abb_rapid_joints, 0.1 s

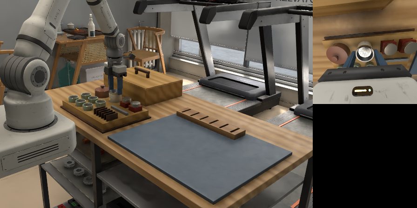R joints -19 32 115 1 34 20, 512 157 86, 0 0 -100, -3 -100 0, 55. Torso joints 504. Base. Camera -321 -987 554, 64 68 -35, 73 -68 2
MoveAbsJ [-19.1,31.5,114.7,0.5,34.0,20.5], vmax, fine, tool0;
g_MoveTo 55.1;
Set_torso [504.5];
Set_base [0.0,0.0,0.0];

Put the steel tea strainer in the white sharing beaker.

MoveAbsJ [-19.1,31.6,114.6,0.5,33.9,20.5], vmax, fine, tool0;
g_MoveTo 70.1;
